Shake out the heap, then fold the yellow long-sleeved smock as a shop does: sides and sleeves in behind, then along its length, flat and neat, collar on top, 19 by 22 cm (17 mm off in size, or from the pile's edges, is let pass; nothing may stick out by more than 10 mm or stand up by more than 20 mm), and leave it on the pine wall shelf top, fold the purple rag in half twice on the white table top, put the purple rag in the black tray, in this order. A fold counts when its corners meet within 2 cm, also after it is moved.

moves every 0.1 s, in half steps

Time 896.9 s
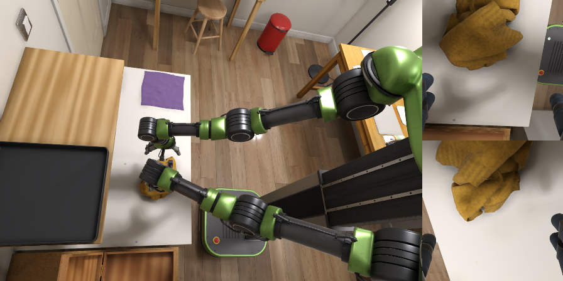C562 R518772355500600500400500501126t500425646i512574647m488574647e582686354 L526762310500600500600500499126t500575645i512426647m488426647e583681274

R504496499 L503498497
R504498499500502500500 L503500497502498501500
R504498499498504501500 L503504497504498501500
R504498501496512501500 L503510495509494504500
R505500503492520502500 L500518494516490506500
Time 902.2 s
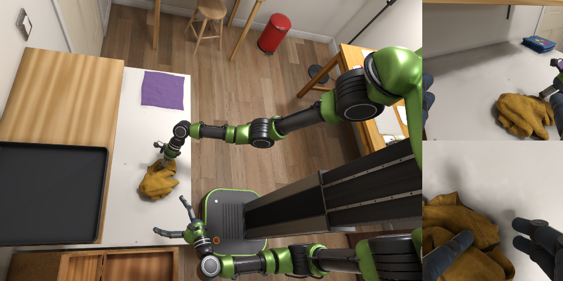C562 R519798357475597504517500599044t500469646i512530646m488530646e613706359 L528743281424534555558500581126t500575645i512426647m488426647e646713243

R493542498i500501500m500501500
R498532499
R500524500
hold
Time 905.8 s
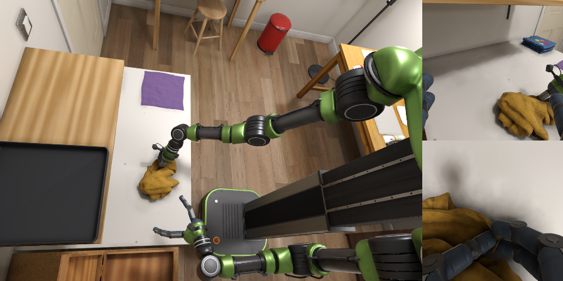C562 R518804356475597505519500598000t500495640i512507643m488509643e607704360 L528743281424534555558500581126t500575645i512426647m488426647e646713243

Rt500507498i500494499m500491498
Rt500506498m500492498
Rt500512494i500489495m500487495
Rt500512494i500490495
Rt500516491i500486493m500483492
Rt500517490i500486493m500482492
Ri500485493
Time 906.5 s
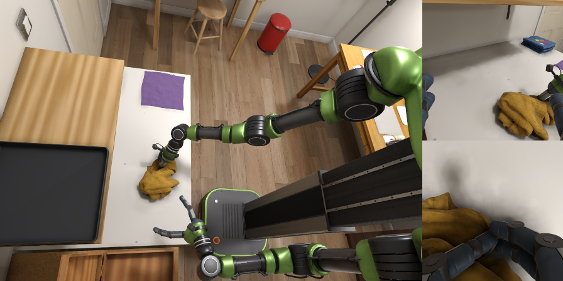C562 R518804356475597505519500598000t500497640i512504643m488507644e607704360 L528743281424534555558500581126t500575645i512426647m488426647e646713243

Rt500517490
hold
hold
Rm500482492
hold
hold
Rt500518490i500486493
hold
Rm500482491
Rt500518489m500481491
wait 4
R504496499
R503490497501498502500
R503476497501498504500
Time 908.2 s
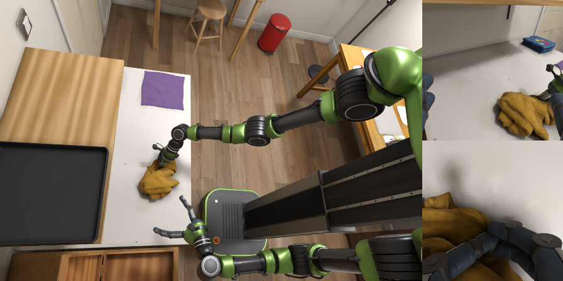C562 R518804356475597505518500598000t500497641i512503643m488507644e608704359 L528743281424534555558500581126t500575645i512426647m488426647e646713243

R503462495500496506500t500514493i500490495m500485493
R505448495500496506500t500508497i500495498m500490496
R506442492500496508500t500504499i500498500m500493498
R504438491501494510500
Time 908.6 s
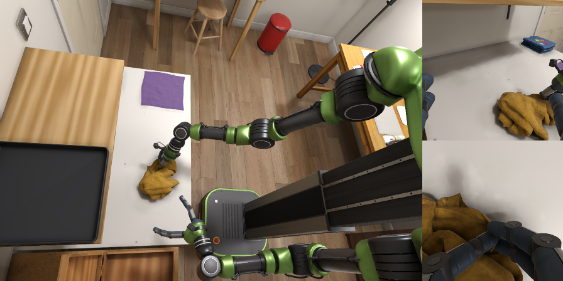C562 R518797355471596504516501599000t500497641i512503644m488507645e615707358 L528743281424534555558500581126t500575645i512426647m488426647e646713243

R504436491501492512500t500505498i500496498m500492497
R503436489502490514500t500506498
R505436488502490514500m500491497
R505436488502490514500
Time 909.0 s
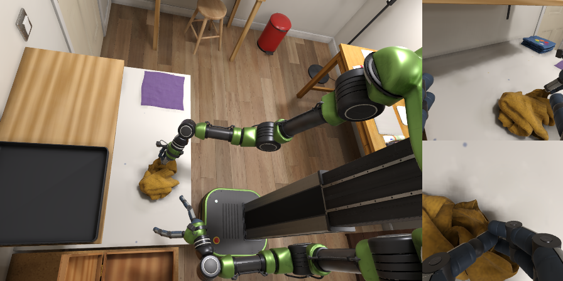C562 R518786354464593503511501599000t500497642i512504644m488507646e622710357 L528743281424534555558500581126t500575645i512426647m488426647e646713243

R507436488502490514500i500495498m500491496
R505436486502490516500t500507497m500491496
R504438484500490516500t500510495i500493497m500488494
R505442486500492515500t500512493i500490495m500486493
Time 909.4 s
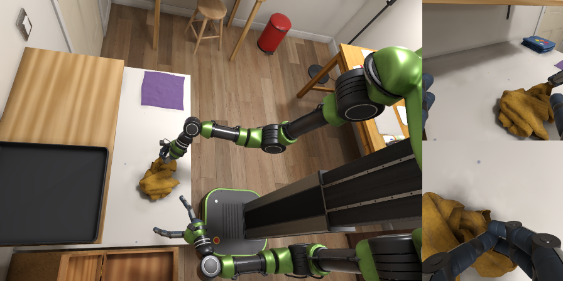C562 R519776352456590502506500600000t500497642i512503644m488507646e629711356 L528743281424534555558500581126t500575645i512426647m488426647e646713243

R505448486501492512500t500515491i500488494m500483491
R504462491500494508500t500517489i500487493m500481490
R502472493500496506500t500519488i500485492m500479489
Rt500520487i500485491
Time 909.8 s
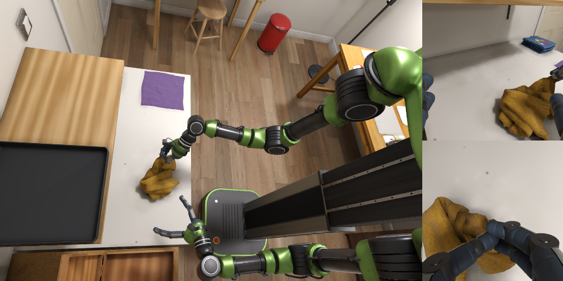C562 R519769350451587500502501600000t500498641i512501644m488506646e632712355 L528743281424534555558500581126t500575645i512426647m488426647e646713243

R501492498501498502500m500479489
hold
Ri500486492
hold
hold
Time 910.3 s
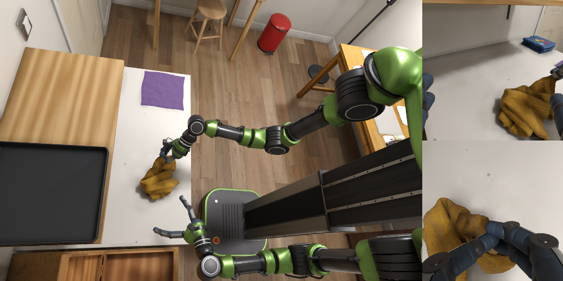C562 R519768349450587500501500600000t500498641i512501643m488506646e632712355 L528743281424534555558500581126t500575645i512426647m488426647e646713243

hold
R502498501
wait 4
R504490499501500502500
R503480497499498504500
R503460495500496508500
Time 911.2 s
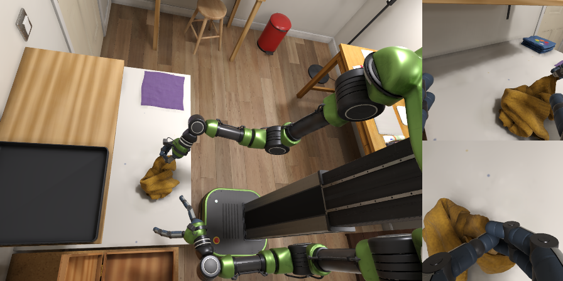C562 R519767349450586500501500600000t500498641i512501643m488506646e633712355 L528743281424534555558500581126t500575645i512426647m488426647e646713243

R502440493499496513500
R504422491500494515500
R505408488498492517500
R505402488499492519500
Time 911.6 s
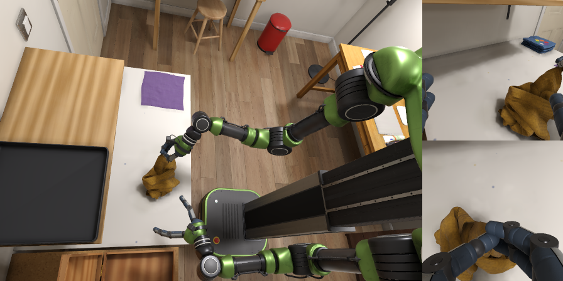C562 R519756348443582498498501600000t500499641i512501643m488506646e636712355 L528743281424534555558500581126t500575645i512426647m488426647e646713243

R505400488499492519500
R503398489499492519500
R504398491499492519500
R504398491499492519500
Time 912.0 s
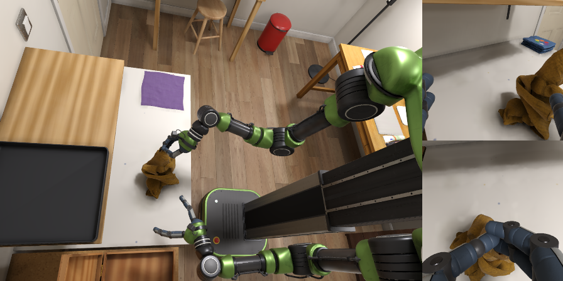C562 R519739346435576495493501600000t500499641i512501643m488506646e638713354 L528743281424534555558500581126t500575645i512426647m488426647e646713243

R506398492500490521500
R506398492498492521500
R507398494497492519500
R505398495497492519500t500518489
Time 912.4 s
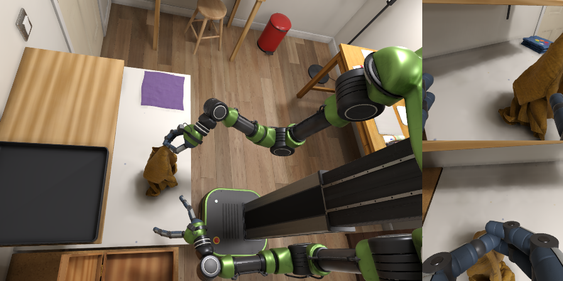C562 R519722345427568491488501599000t500500640i512501643m488506646e639713355 L528743281424534555558500581126t500575645i512426647m488426647e646713243

R505398495497494519500
R505398495497494519500
R505398495497494519500
R505396495495494520500
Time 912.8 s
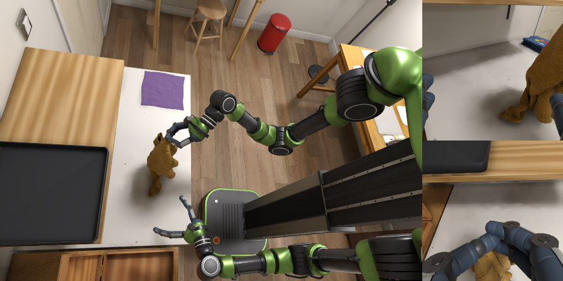C562 R520705344421559487484501599000t500500640i512501643m488505645e637712355 L528743281424534555558500581126t500575645i512426647m488426647e646713243

R505396495496494522500
R505398496495494520500
R505398496497494519500
R505398496497494519500
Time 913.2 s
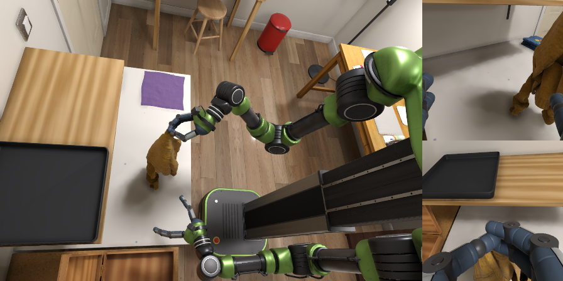C562 R520688343415550483481501598000t500500640i512501643m488505646e632712356 L528743281424534555558500581126t500575645i512426647m488426647e646713243

R505398496497494519500
R505398496495494520500i500485492
R506400498495494520500
R506406498497496519500
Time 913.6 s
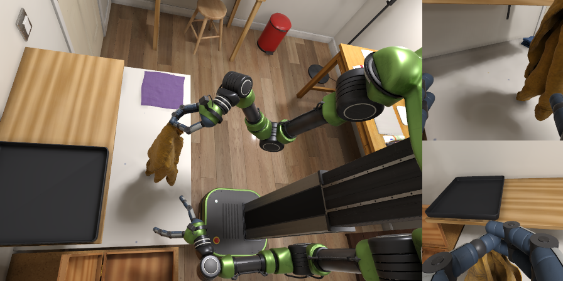C562 R520671342411540479478501597000t500500640i512501643m488505645e626710358 L528743281424534555558500581126t500575645i512426647m488426647e646713243

R504416499497496518500m500480489
R504436499497496513500
R504454499498498509500
R504474499
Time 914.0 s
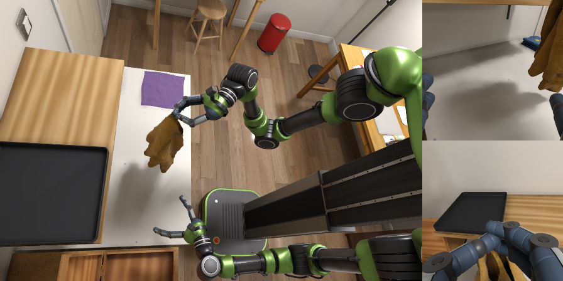C562 R520660342408532477476500597000t500500640i512501643m488505645e620709360 L528743281424534555558500581126t500575645i512426647m488426647e646713243

hold
hold
Rt500517489
hold
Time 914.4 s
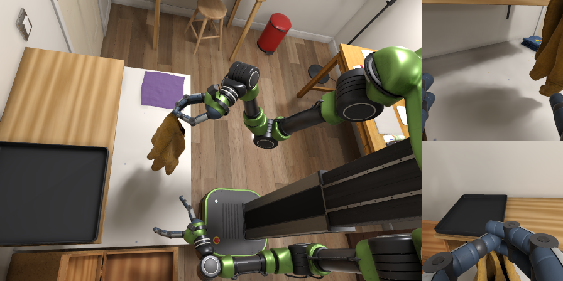C562 R521658342408531477476500597000t500501640i512501643m488505646e619709360 L528743281424534555558500581126t500575645i512426647m488426647e646713243

hold
hold
hold
Rm500480489
